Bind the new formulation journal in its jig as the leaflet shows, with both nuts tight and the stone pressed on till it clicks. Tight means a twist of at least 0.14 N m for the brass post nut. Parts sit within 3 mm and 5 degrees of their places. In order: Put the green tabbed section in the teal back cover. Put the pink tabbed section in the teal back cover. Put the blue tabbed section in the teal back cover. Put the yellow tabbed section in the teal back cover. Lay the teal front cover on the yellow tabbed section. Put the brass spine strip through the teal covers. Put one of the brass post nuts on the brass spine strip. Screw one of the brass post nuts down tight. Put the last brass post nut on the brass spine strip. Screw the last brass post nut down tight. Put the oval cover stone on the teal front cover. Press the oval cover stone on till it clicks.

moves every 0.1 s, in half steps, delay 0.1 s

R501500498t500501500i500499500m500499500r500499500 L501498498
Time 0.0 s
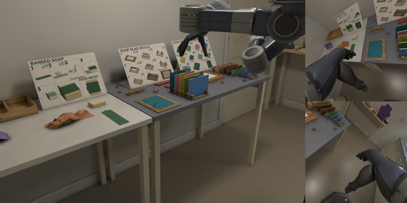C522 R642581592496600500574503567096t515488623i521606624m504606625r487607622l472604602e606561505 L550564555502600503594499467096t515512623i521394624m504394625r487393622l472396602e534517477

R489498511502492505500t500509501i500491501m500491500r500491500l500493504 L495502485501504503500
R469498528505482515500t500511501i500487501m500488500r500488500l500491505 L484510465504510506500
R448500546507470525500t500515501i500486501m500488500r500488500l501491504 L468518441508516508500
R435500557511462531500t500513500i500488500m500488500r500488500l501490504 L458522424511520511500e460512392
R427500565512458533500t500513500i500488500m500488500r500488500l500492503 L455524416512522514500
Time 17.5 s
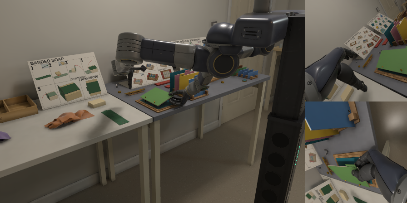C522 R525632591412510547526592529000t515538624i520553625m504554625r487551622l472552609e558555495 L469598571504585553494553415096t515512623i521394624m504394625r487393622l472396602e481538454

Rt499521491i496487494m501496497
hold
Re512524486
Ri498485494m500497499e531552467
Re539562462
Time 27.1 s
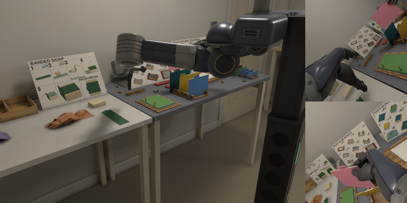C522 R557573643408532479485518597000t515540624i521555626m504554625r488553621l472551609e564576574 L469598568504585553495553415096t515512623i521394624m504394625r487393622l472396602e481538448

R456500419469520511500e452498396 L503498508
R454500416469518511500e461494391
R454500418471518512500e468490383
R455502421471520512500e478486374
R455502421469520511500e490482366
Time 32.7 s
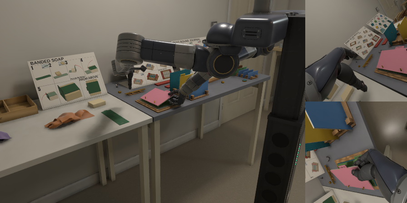C522 R524631591424517563540588524000t515539624i521555626m504553625r488551621l473551608e564557487 L469598570504585553493553415096t515512623i521394624m504394625r487393622l472396602e481538453

Re518534488
Re521536487
Re524542488
Re531550489
Re534556492
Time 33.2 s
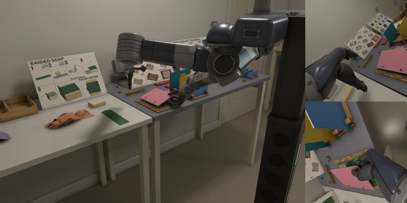C522 R524631591424517563540588524000t515540624i521555626m504553625r488551621l473551608e570567483 L469598570504585553493553415096t515512623i521394624m504394625r487393622l472396602e481538453

R502502501496502498500t500512495i500490496m500498499e528550496
R502506501490504498500t500502500i500498500m500499500r500499500e506524507
R500508500484504498500t500499500i500501500m500501500r500501500l500501500
R499506502474506496500t500498500i499502500m500503500r500503500l500503500e462474523
R499502502467508495500t500497499i499503499m500504499r500505500l500504500
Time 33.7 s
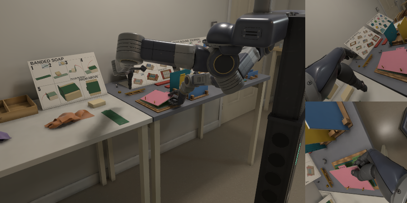C522 R524633591426525563542589514002t516538625i521557627m504554626r488552621l473552608e574575483 L469598570504585553493553415096t515512623i521394624m504394625r487393622l472396602e481538453

R501500503467508495500t499495500i500505500m500506500r500504499l499508500
R501500503467508495500i500504499r500507500l500507500
R501500503467508495500l500507501
R506500500474506496500t500499500i500500499r500505501
R516502493486504498500i500499500r500502500
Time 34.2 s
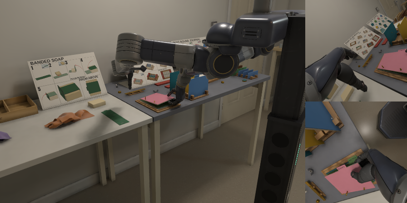C522 R524634591433547557547587483013t515533624i521562625m504560626r488560621l473561609e561563492 L469598570504585553494553415096t515512623i521394624m504394625r487393622l472396602e481538453

R522506488i500498500l500501500
R527508481
R533506479
R534496475
R531492478
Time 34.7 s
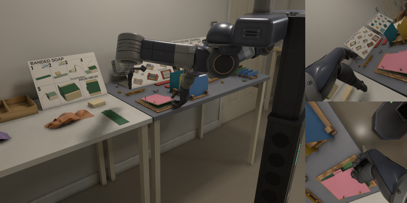C522 R530636586434550556547586479012t515533624i521560625m504561626r488561621l473563609e562562491 L469598570504585553493553415096t515512623i521394624m504394625r487393622l472396602e481538453

R518494488
hold
R502500501
hold
hold
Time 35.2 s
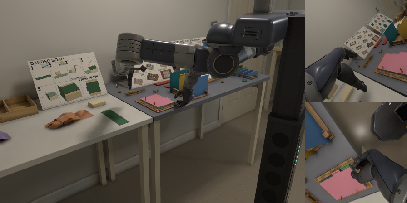C522 R533635584434550556547586479012t515533624i521560625m504561626r488561621l473563609e564561487 L469598570504585553494553415096t515512623i521394624m504394625r487393622l472396602e481538453

R510476506510488498500 L499496471502496501500
R518450514521476496500 L495494439502492501500
R524430516528466494500 L491490412500488500500
R527416520535460493500 L489488400500486500500
R529410523538458492500 L489488396500486500500
